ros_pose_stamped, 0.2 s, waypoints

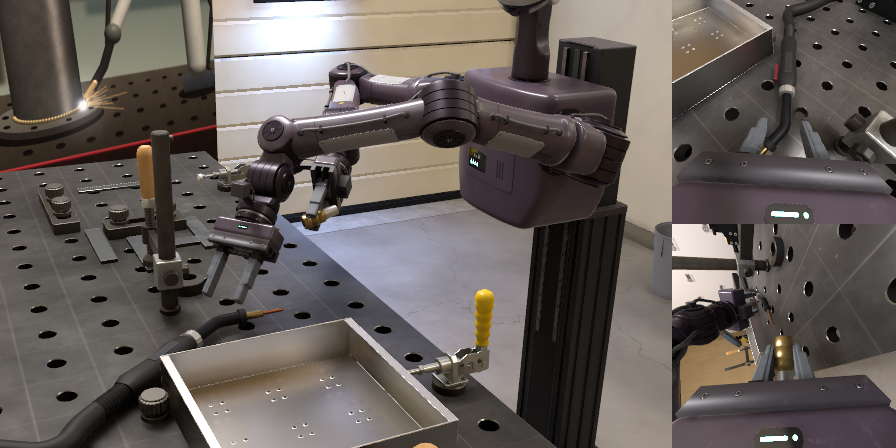R 493 -48 92, 61 67 -44, -28 -34 -90, 24. L 732 142 64, 56 45 -70, 63 -78 0, 48. Camera 1109 1347 647, -40 -85 -35, -91 42 1
right_pose: {position: {x: 0.4934, y: -0.0485, z: 0.0919}, orientation: {x: -0.794, y: 0.296, z: -0.197, w: 0.494}}
right_gripper: {position: 0.0240}
left_pose: {position: {x: 0.7323, y: 0.1420, z: 0.0645}, orientation: {x: -0.868, y: -0.307, z: -0.367, w: 0.132}}
left_gripper: {position: 0.0478}

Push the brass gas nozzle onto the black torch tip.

right_pose: {position: {x: 0.4932, y: -0.0478, z: 0.0918}, orientation: {x: -0.794, y: 0.296, z: -0.197, w: 0.494}}
right_gripper: {position: 0.0000}
left_pose: {position: {x: 0.7305, y: 0.1429, z: 0.0605}, orientation: {x: -0.882, y: -0.276, z: -0.363, w: 0.119}}
